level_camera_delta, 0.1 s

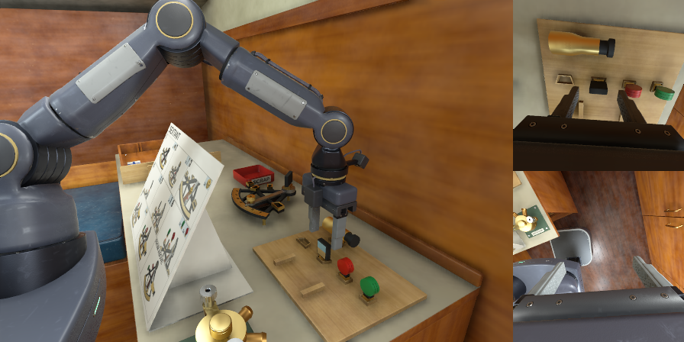R -58 11 -41, 0 100 0, 19 0 -98, 110. L 132 330 510, 0 100 0, 43 0 -90, 62. Base. Camera 406, -1 34 94, 100 3 0

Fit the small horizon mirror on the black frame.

R500500500500500500500 L500512499500500500484 B500500500
